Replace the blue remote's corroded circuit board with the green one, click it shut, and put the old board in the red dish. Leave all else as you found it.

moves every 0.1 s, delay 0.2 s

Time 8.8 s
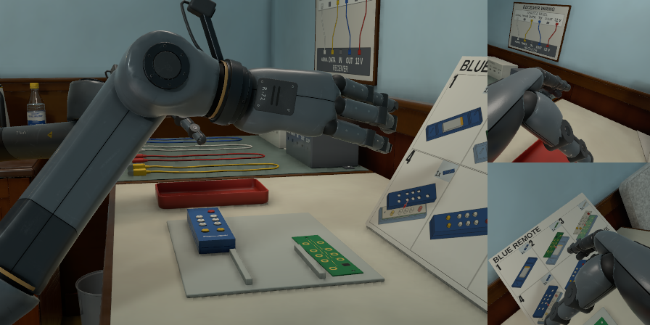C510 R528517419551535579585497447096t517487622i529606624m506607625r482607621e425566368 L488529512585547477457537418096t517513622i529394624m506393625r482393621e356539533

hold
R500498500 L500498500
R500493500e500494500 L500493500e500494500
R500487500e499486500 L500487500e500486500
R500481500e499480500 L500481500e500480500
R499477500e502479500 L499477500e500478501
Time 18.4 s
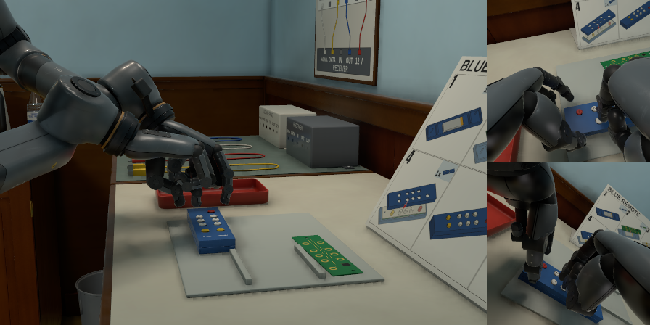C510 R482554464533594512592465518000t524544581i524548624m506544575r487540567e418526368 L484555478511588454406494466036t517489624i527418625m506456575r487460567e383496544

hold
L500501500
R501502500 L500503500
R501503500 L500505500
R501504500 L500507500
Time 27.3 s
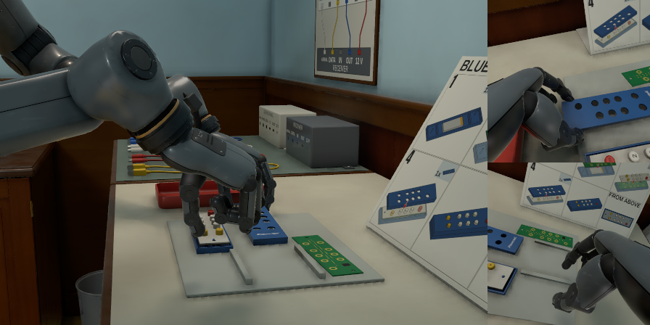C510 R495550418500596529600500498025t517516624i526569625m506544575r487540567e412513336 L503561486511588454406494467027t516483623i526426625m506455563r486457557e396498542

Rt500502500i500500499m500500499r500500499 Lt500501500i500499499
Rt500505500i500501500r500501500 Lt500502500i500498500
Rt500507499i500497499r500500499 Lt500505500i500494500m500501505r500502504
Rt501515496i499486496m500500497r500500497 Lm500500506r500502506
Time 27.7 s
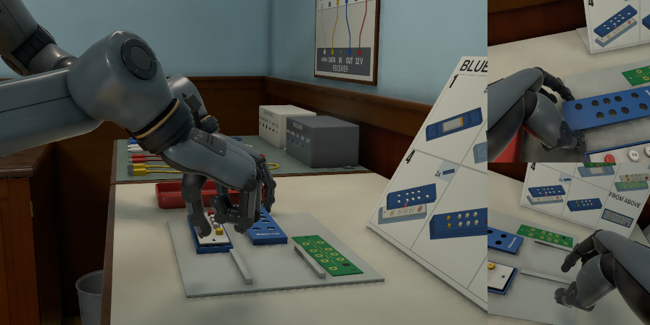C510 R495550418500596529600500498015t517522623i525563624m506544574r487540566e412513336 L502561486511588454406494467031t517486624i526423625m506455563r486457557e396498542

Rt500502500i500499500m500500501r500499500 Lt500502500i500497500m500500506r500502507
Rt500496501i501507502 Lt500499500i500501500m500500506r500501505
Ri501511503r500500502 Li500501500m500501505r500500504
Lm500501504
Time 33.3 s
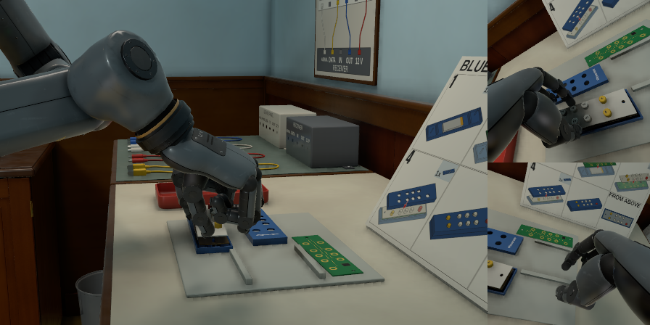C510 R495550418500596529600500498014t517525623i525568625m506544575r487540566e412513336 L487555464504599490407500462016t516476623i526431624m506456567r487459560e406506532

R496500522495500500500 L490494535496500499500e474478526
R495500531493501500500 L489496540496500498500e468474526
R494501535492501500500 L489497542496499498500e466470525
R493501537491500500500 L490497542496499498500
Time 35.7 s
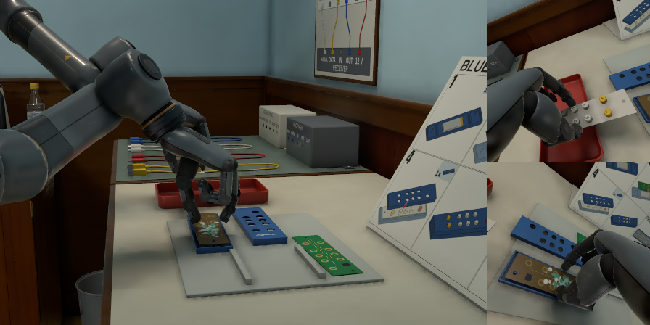C510 R488558459500600500600500497014t517525623i525568625m506544575r487540566e434526376 L476548509511596473408500462016t517476624i525431625m506456567r487459560e374470554

R500505500e504499498
R500504500501500500500e507499496
R500503500e508498496
R500504500e508498497
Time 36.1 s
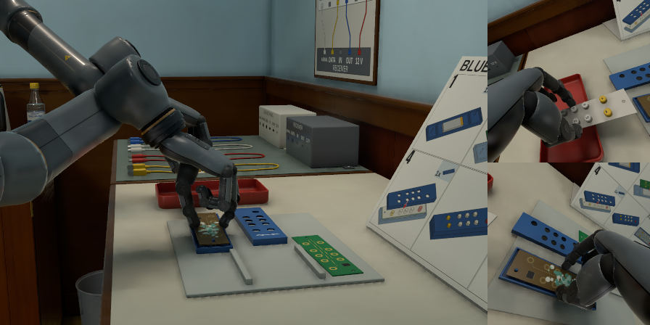C510 R488560459500600500600500497014t517525623i525568625m506544575r487540566e434525375 L476548509511596473408500462016t517476624i525431625m506456567r487459560e374470554

Re506499498
Rt500499501
Rt500505500i499495500
Rt500510500i499489500
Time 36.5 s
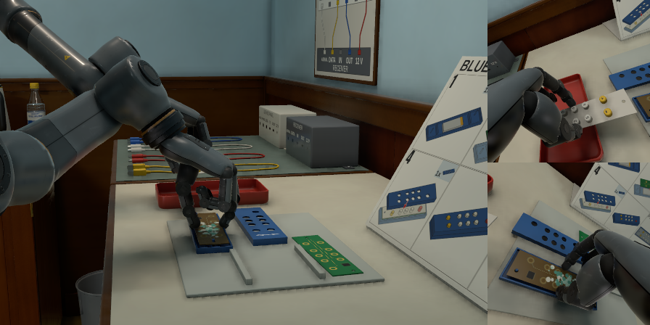C510 R488560459500600501600500497014t517525623i525568625m506544575r487540566e437525374 L476548509511596473408500462016t517476624i525431625m506456567r487459560e374470554

Rt501504499i500496499
Rt501511498i499489497m500500497r500500498
Rt502516495i499486494r500500497
Rt502517495m500500497
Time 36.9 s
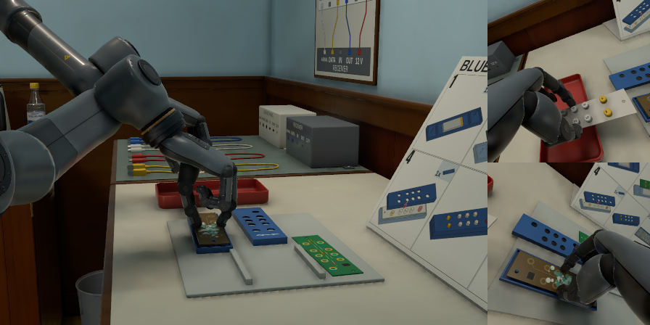C510 R488560459500600501600500497010t516527624i525564625m506544575r487540566e437525374 L476548509511596473408500462016t517476624i525431625m506456567r487459560e374470554

Rm500500497r500500497
Rm500500497r500500497
Ri499485495m500500497
Rm500500497r500500497
Lt500494499
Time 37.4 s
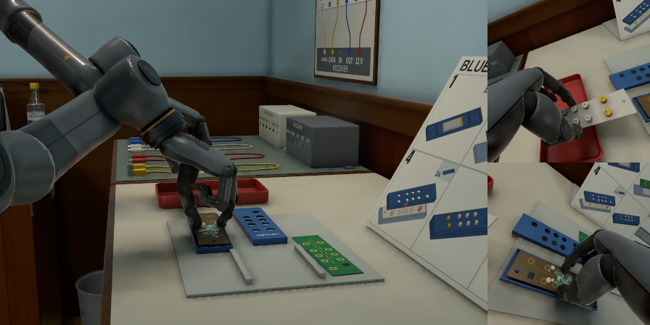C510 R488560459500600501600500497010t516528623i525564625m506544570r487540562e437525374 L476548509511596473408500462016t517476624i525431625m506456567r487459560e374470554

R500503499m500500497r500501497
R500502499
R500499499m500500497r500501498
R500495499
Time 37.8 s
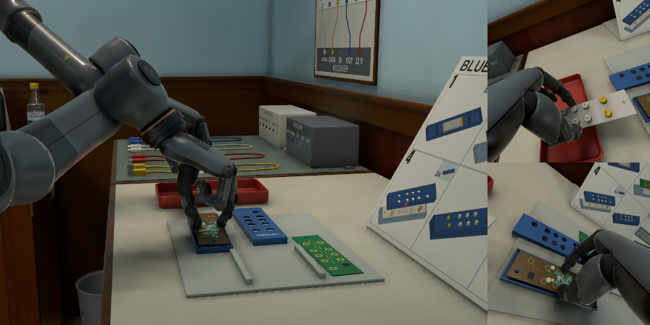C510 R488560459500600501600500497010t516528623i525564625m506544567r487540559e437525374 L476548509511596473408500462016t517476623i525431625m506456567r487459560e374470554

R502490497
R506487492m500501499r500501499
R511488484
R517492476
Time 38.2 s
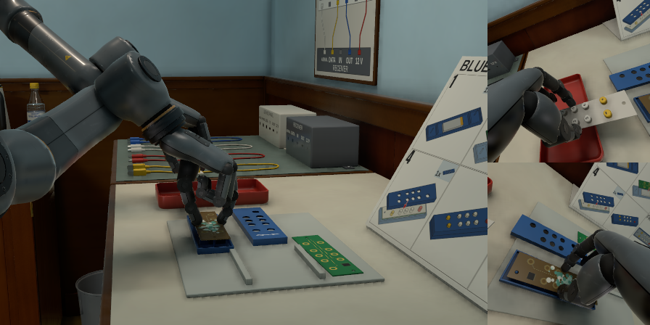C510 R488558459500600500600500497009t515528623i525564625m506544564r487541557e437525374 L476548509511596473408500462015t516475623i525431625m506456567r487459560e374470554

R522495470
R524497468499499500500e505494474
R525499467e506492473
R525500467e503492474
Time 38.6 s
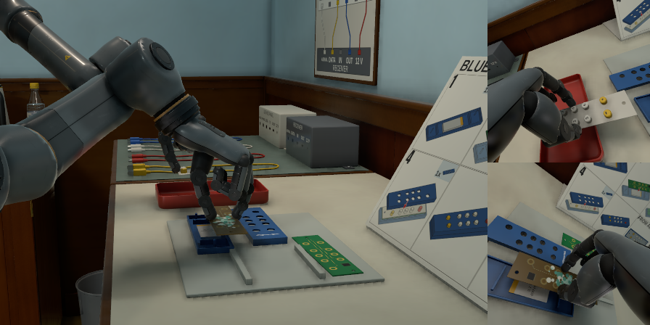C510 R495554449500600501600500497010t515528623i525564625m506545564r486542556e438524367 L476548509511596473408500462015t516475623i525431625m506456567r487459560e374470554

R524501467500499500500e501493475
R523502469e501493477
R519505474e500493482
R513508482
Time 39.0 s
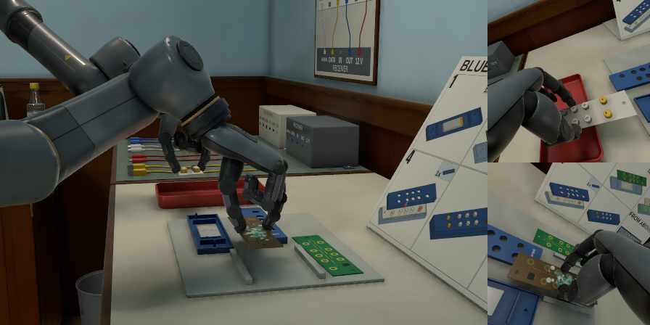C510 R506554435500600500600500499010t515528623i525564625m506545564r486542556e440521356 L476548509511596473408500462015t516475623i525431625m506456567r487459560e374470554

R508509490
R503507496
R500504499
R500502500
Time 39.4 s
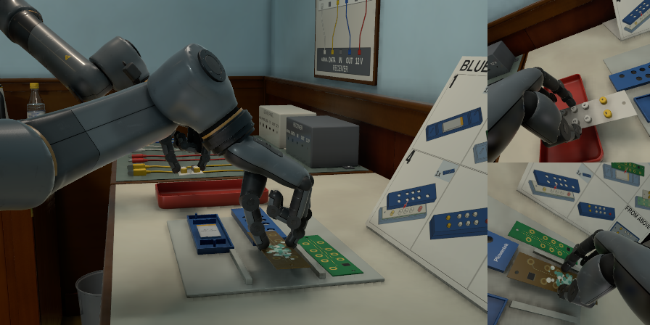C510 R512557426499600500600501499010t515528623i525564625m506545564r486542556e439518350 L476548509511596473408500462015t516475623i525431625m506456567r487459560e374470554

hold
hold
Lt502495499
R499500500501500499500
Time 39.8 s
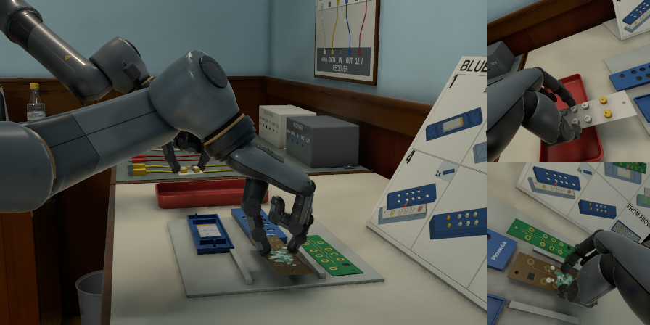C510 R512558426500600500600500499010t515528623i525564625m506545564r486542556e439518350 L476548509511596473408500462015t516475623i525431625m506456567r487459560e374470554

R499502500
R499504499502501499500
R499505500503501498500
R499506500503500498500
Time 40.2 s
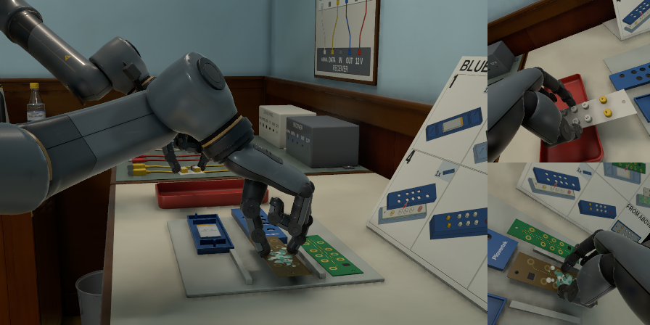C510 R512559426501600501600499499010t515528623i525564625m506545564r486542556e438518350 L476548509511596473408500462016t517476623i525431625m506456567r487459560e374470554

R499506499
R500505499
R500503500
Rt503514496i499486495m500500501r500500501
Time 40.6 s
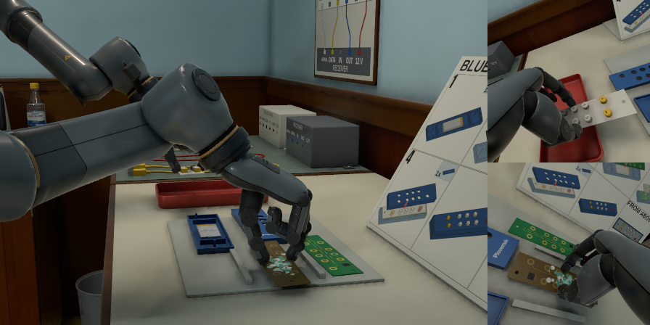C510 R511561426503600504600497498010t515528623i525564625m506545564r486542556e436519348 L476548509511596473408500462016t517476623i525431625m506456567r487459560e374470554

Rt502507499i499494498m500499505r500499504
R500500500t501498500i500502500m500499509r500499505
Rt501495500i500505500m500501508r500497507
Rt501494500i501506500m500500506r500499507
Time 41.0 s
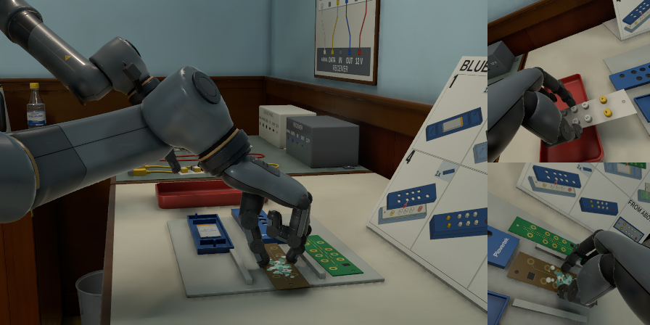C510 R511562426503600504600497498010t516528623i525564625m506544566r487542559e436519348 L476548509511596473408500462016t517476623i525431625m506456567r487459560e374470554

Rm500500504
Rt500498500i500502500
R500500500m500500501
Ri500499500
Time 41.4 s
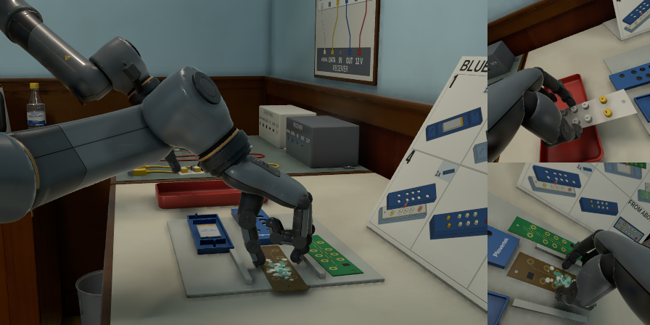C510 R512562426503600504600497498018t517523623i526570625m506544575r487540566e436519348 L476548509511596473408500462016t517476623i525431625m506456567r487459560e374470554

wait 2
R500498500
R500495500
R502490501
R505486504t500503500i500498500
R514485510499499500500i500496499m500500499
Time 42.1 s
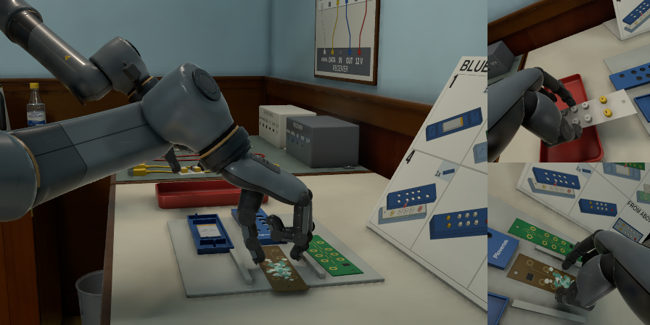C510 R512560426503600504600497498018t517523623i526569625m506544575r487540567e436519348 L476548509511596473408500462016t517476623i525431625m506456567r487459560e374470554

R522487517498498501500t500502500i500498500m500500499
R529494521498497502500t501504499i500496499e532497523
R531500523498496502500t501509498i500492498m500500497r500500497
R525506519498497501500t500499500i500501500m500500501r500499500
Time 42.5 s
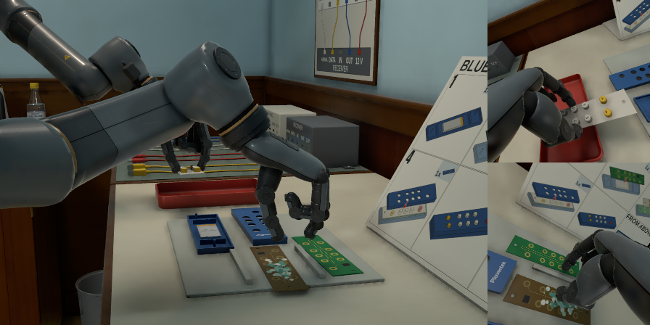C510 R519555431502600503600498500014t517525623i525567625m506544574r487540567e442519353 L476548509511596473408500462016t517476623i525431625m506456567r487459560e374470554

R517509513t499497501r500500501
R508508506m500500502
R503506502500500500500i500502501
Rt500499500
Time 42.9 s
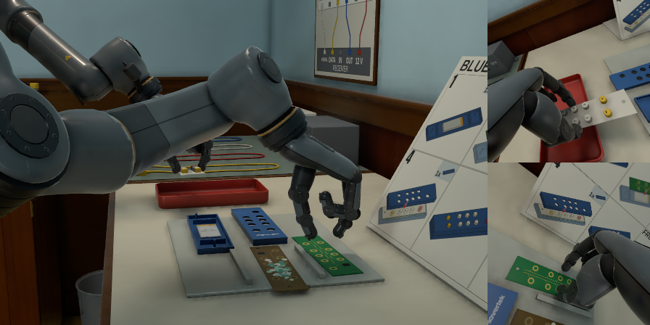C510 R529558438500600500600500504012t517526623i525566624m506544575r487540566e453517362 L476548509511596473408500462016t517476623i525431625m506456567r487459560e374470554

hold
hold
R500501499
R500502499
R500504499
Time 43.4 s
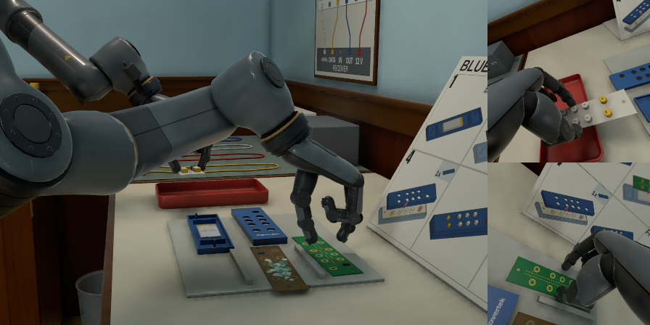C510 R529559439500600500600500504014t517525623i525567625m506544575r487540567e453517363 L476548509511596473408500462016t517476623i525431625m506456567r487459560e374470554

R501506499500499500500
R501507499
R500507499
R500506499
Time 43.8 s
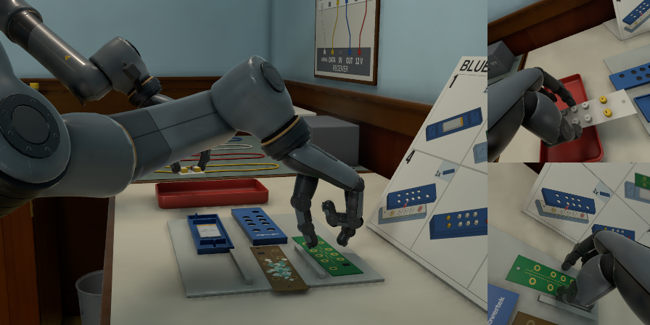C510 R529560438500600500600500504014t517525623i525567625m506544575r487540567e453517363 L476548509511596473408500462016t517476623i525431625m506456567r487459560e374470554

R500505500
R500506500
hold
R500506499500500500500t501505501i500494500
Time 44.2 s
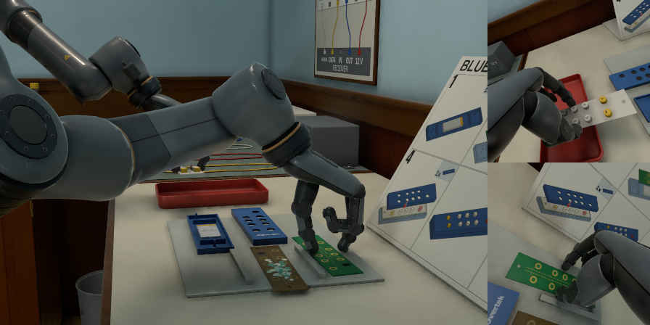C510 R529562438500600500600500505014t516525623i525567625m506544575r487540567e452517363 L476548509511596473408500462016t517476623i525431625m506456567r487459560e374470554

Rt501511501
Rt501511500i499494500
Rt501508499i499494499
Rt502507498i500496499
